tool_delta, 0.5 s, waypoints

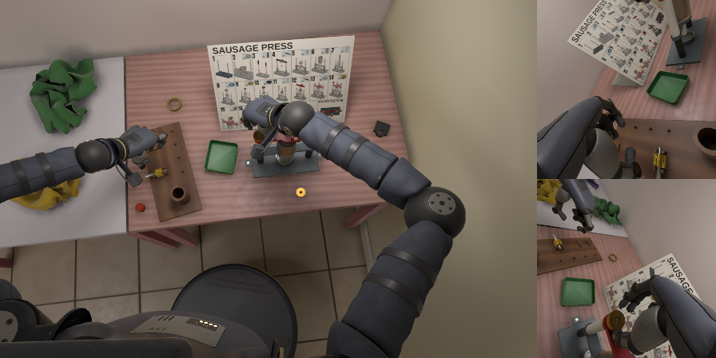R -28 892 377, 1 100 0, -73 1 68, 34, tips 14 21 125, 23 70 125, 6 70 126, -10 40 66, -21 39 59. L -318 977 342, 0 100 0, -60 0 -80, 21, tips 17 -22 107, 17 -71 108, 7 -44 74, -10 -40 66, -22 -39 59. Base. Camera 1869, 0 96 27, 100 0 0

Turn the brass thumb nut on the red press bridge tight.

R534501500500500501493t502506499i500500500m500500500r500500500l500500500 L500500501500500499499t500500500i500500500m500500499r500500500l500500499 B500500500
